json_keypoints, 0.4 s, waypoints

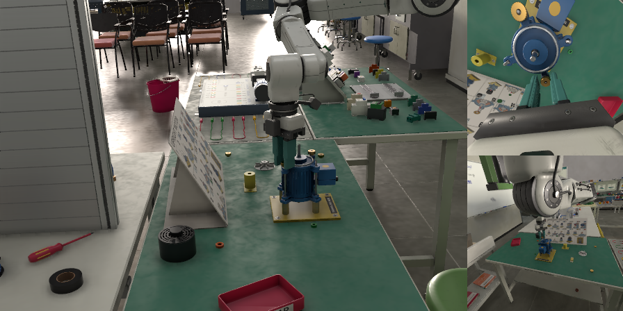R 739 180 887, 0 0 -100, -59 80 0, 24. Base. Camera 866 1383 1369, 0 -93 -36, -100 2 -5
{"arm": {"points": [739.1, 179.7, 1007.0, 752.4, 162.3, 886.9, 726.1, 197.9, 887.0]}, "base": [0.0, 0.0, 0.000]}

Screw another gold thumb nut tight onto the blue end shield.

{"arm": {"points": [739.0, 179.7, 1007.5, 761.0, 179.7, 887.5, 716.7, 180.1, 887.6]}}
